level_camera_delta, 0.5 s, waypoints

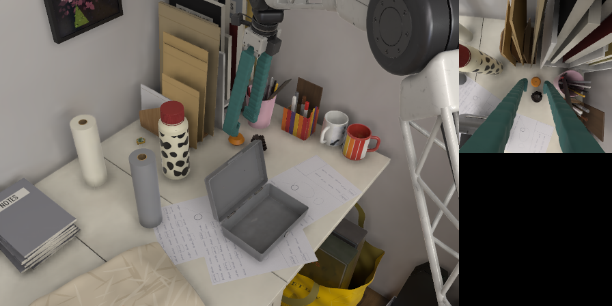R 55 851 1067, -13 99 10, 65 1 76, 62. Camera 946, 2 68 74, 100 -3 0

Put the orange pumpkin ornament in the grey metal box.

R496514504502500501500
